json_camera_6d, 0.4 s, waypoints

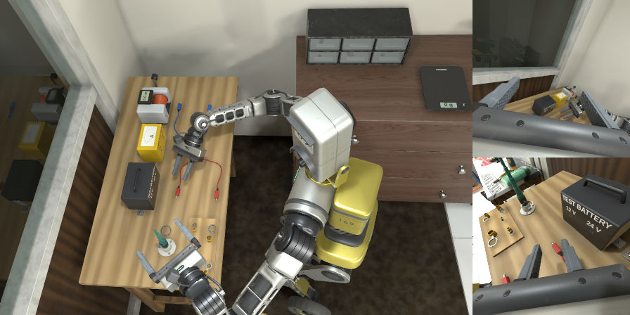R -205 62 1610, -37 91 19, -85 -41 32, 36. L -193 207 1110, -62 -61 48, 76 -63 17, 110. Base. Camera 1503, -8 -49 -87
{"right": {"position": [-0.205, 0.062, 1.610], "rotation": [-0.366, 0.042, -0.930, -0.854, -0.412, 0.318], "gripper": 0.036}, "left": {"position": [-0.193, 0.207, 1.110], "rotation": [-0.200, -0.474, -0.858, 0.756, -0.631, 0.172], "gripper": 0.110}, "base": [0.000, 0.000, 0.000]}

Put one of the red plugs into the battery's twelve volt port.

{"right": {"position": [-0.222, 0.091, 1.633], "rotation": [-0.199, 0.094, -0.975, -0.970, -0.158, 0.183], "gripper": 0.036}, "left": {"position": [-0.193, 0.207, 1.110], "rotation": [-0.200, -0.473, -0.858, 0.756, -0.631, 0.172], "gripper": 0.110}, "base": [0.000, 0.000, 0.000]}
